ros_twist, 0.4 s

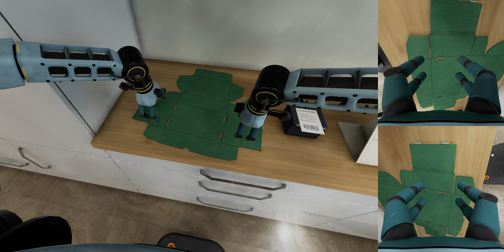R 499 -109 110, 25 1 -97, -96 8 -25, 61, tips 19 -39 131, 19 38 131, -19 38 131, -19 -38 131. L 530 207 104, 25 -6 -97, 96 -10 25, 61, tips 19 38 131, 19 -38 131, -19 -38 131, -19 39 131. Base. Head 10 53. Camera 128 14 564, 59 11 -80, 17 -98 0

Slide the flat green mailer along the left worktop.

right_twist: {linear: {x: 0.043, y: 0.063, z: -0.118}, angular: {x: -0.06, y: 0.00, z: -0.08}}
right_gripper: {position: 0.061}
right_thumb: {thumb_x: 0.000, thumb_y: 0.000, thumb_z: 0.000}
right_index: {index_x: 0.000, index_y: 0.000, index_z: 0.000}
right_middle: {middle_x: 0.000, middle_y: 0.000, middle_z: 0.000}
right_ring: {ring_x: 0.000, ring_y: 0.000, ring_z: 0.000}
left_twist: {linear: {x: 0.046, y: -0.001, z: -0.099}, angular: {x: 0.04, y: 0.00, z: -0.02}}
left_gripper: {position: 0.061}
left_thumb: {thumb_x: 0.000, thumb_y: 0.000, thumb_z: 0.000}
left_index: {index_x: 0.000, index_y: 0.000, index_z: 0.000}
left_middle: {middle_x: 0.000, middle_y: 0.000, middle_z: 0.000}
left_ring: {ring_x: 0.000, ring_y: 0.000, ring_z: 0.000}
cmd_vel: {linear: {x: 0.000, y: 0.000}, angular: {z: 0.000}}
head: {pan: 0.00, tilt: 0.00}
